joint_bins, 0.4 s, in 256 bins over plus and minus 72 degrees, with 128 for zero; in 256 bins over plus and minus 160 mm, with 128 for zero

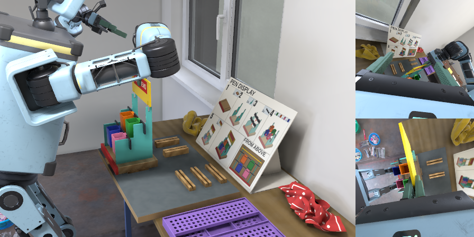R joints 122 23 -91 107 -74 70 -6, 407 20 346, 0 34 -94, 100 0 0, 5. L joints 40 69 17 138 -82 60 33, 391 250 505, 65 -69 -31, -57 -72 40, 110. Torso joints 474. Base. Camera -66 -1401 804, 38 85 -38, 92 -40 1

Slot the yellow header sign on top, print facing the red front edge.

127 128 127 129 126 127 129 1 128 128 128 128 128 128 128 255 128 128 128 128
